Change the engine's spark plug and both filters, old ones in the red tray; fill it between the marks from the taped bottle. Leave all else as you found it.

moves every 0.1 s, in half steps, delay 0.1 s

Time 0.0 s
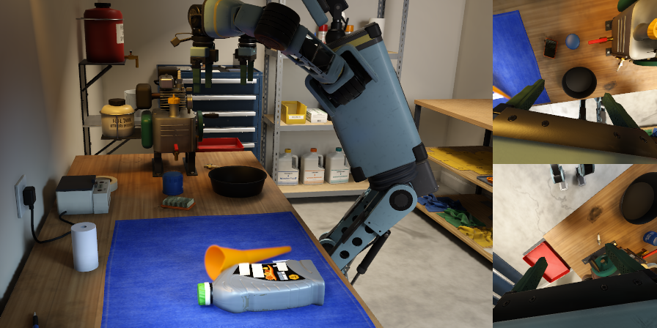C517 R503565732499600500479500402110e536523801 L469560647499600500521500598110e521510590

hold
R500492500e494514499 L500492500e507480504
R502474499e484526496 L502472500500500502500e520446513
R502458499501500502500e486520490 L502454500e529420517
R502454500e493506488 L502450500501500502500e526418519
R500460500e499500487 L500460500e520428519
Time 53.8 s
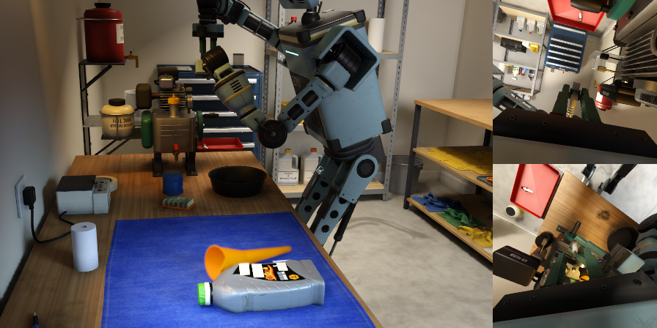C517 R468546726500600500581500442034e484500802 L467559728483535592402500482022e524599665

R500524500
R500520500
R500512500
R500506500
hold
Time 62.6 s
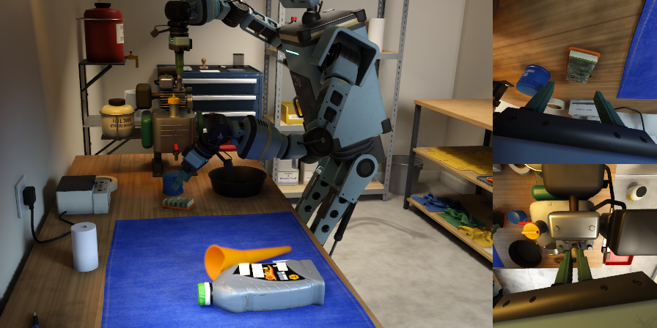C517 R443557717502600501470500595010e488501778 L454627615446583515473500404075e555599630

R495498497500602502500
R495498497500600502500
R495498497500600502500
R494498499500600502500e503496497
R494498499500600502500e501498502
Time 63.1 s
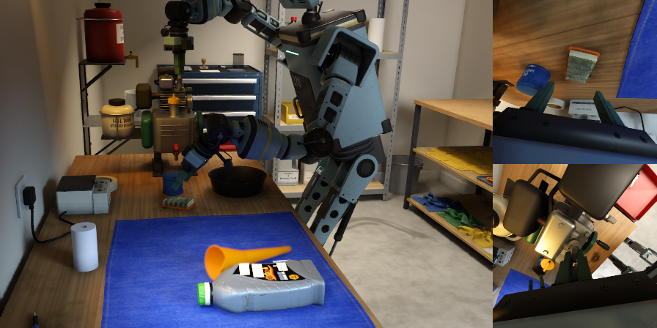C517 R443557717501600500562499578010e491498777 L453626614445582515473500404075e555599629

R494498499501600502500e502500500
R496498499501600502500e500500500
R496498499500600502500
R496496499500574502500
R496496499500534502500
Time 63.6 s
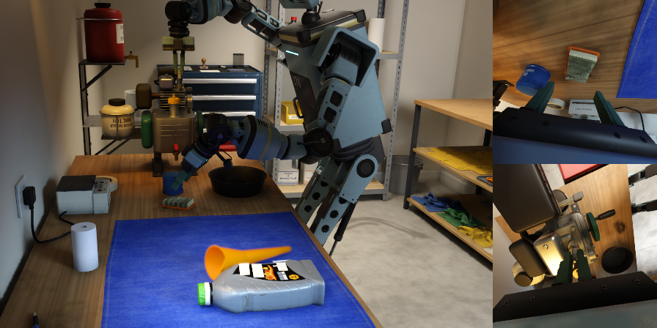C517 R443557717501600500600499496010e491498777 L453626614445582515473500404075e555599629

hold
hold
R500500500500500500500
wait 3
R500500500500500500510
R500500500500500500509
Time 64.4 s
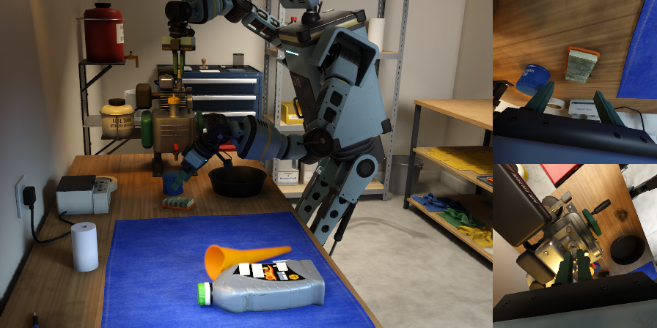C517 R443557717501600500598499480010e491497776 L453626614445582515473500404075e555599629

hold
hold
R500500500500494500500
R500500500500458500500e487514513
R498498500500420500500
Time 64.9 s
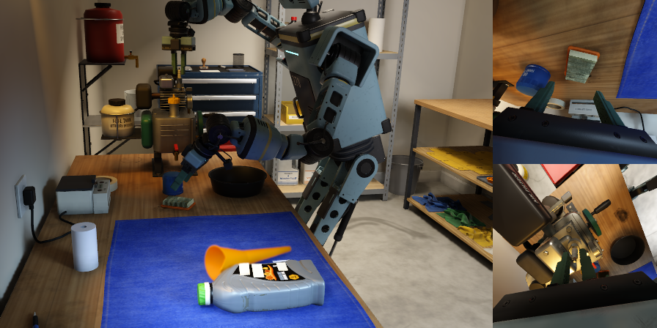C517 R443557717500600500598500482019e491497776 L453626614445582515473500404075e555599629

R498498501500402500500
R500500500500398500500
R500502500500396500500
R500500500500396500500
R500500502500396500500
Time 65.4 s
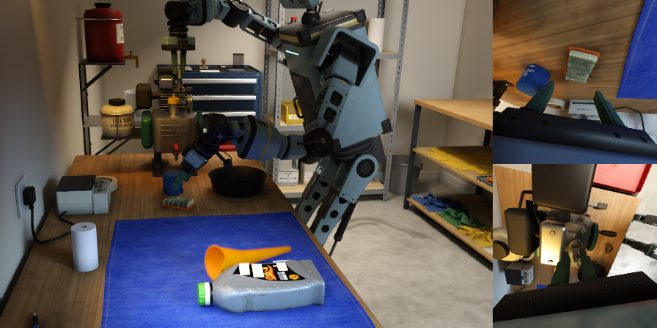C517 R443557716501600500577500564019e488502779 L453626614445582515473500404075e555599629

R500500500500398500500
R500500500500396500500
R500502500500396500500
R500500500500398500500
R500500500500398500500e496506501
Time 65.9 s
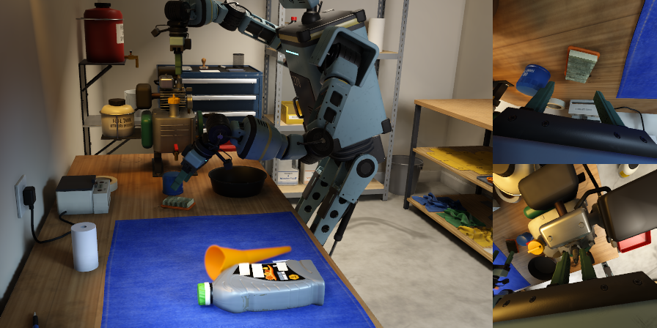C517 R442557717501600500489500599019e485506780 L453626614445582515473500404075e555599629

R500500500500396500500
R500500500500396500500
R500500500500398500500e498502501
R500502500500398500500
R500500500500396500500
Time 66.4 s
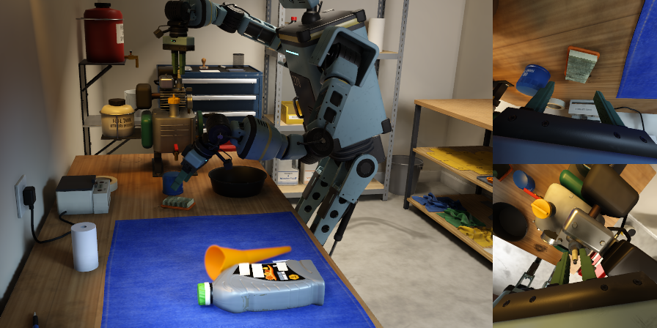C517 R442557717500600501412500547019e484508781 L453627614445582515473500404075e555599629

R500500500500396500500
R500502500500398498500
R500500500500398498500
R500500500500396500500e499502504
R500500500500396500500
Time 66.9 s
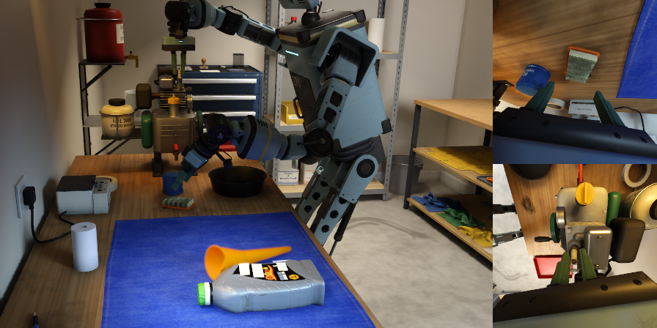C517 R442557717500600501412501453019e483511782 L453626614445582515473500404075e555599629

R500500500500396500500
R500502500500402500500
R500500500500436500500
hold
R500500500500496500500
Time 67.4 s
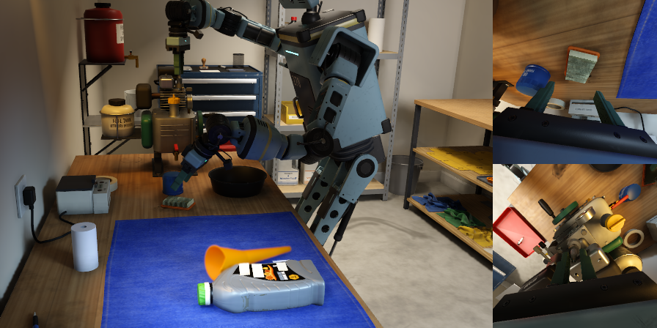C517 R442557717499600500478500403019e482512782 L453627614445582515473500404075e555599629

R500500500500500500481
hold
hold
hold
R499500498500504500500
